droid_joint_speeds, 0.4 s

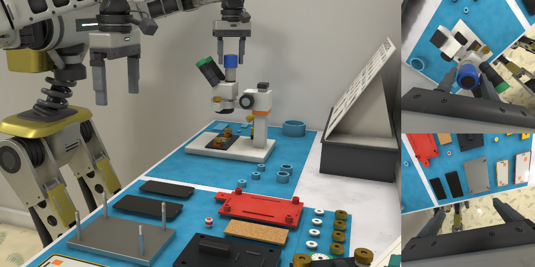R joints 94 68 -75 114 -81 106 -132, 380 -300 1037, 0 0 -100, 0 -100 0, 110. L joints 115 54 -104 100 105 -93 -15, 442 263 1039, 0 0 -100, -87 -50 0, 53. Torso joints 397. Base. Camera 829 -1021 1211, -34 89 -30, 93 36 1

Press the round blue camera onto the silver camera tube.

[0.00, 0.00, 0.00, 0.00, 0.00, 0.00, 0.00, 0.00, 0.07, -0.01, 0.05, -0.04, 0.06, -0.10, -0.01, 0.52, 0.001, 0.000, 0.000, 0.000]
